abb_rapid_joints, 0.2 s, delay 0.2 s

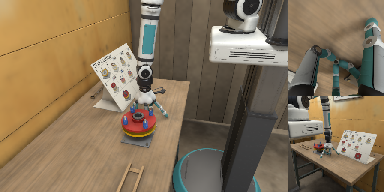R joints -26 60 111 -1 9 -47, 442 185 5, 0 0 -100, 29 96 0, 15, tips 0 -15 132, 104 -34 136, 9 13 132, -9 13 132, -104 -34 137. Torso joints 893. Base. Camera 189 940 591, 28 -81 -51, -95 -30 -4
MoveAbsJ [-25.8,60.2,111.3,-0.9,8.5,-46.7], vmax, fine, tool0;
g_MoveTo 15.3;
Set_thumb [0.0,-15.3,132.4];
Set_index [104.4,-33.9,136.5];
Set_middle [9.1,12.9,132.3];
Set_ring [-9.3,12.9,132.2];
Set_little [-104.3,-33.8,136.6];
Set_torso [892.9];
Set_base [0.0,0.0,0.0];

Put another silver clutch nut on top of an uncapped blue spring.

MoveAbsJ [-26.0,55.3,114.3,-1.1,10.6,-53.0], vmax, fine, tool0;
g_MoveTo 11.0;
Set_thumb [0.0,-13.0,131.1];
Set_index [97.8,-31.7,140.7];
Set_middle [8.0,11.0,131.0];
Set_ring [-8.2,11.0,131.0];
Set_little [-101.0,-33.3,138.6];
Set_base [0.0,0.1,0.0];
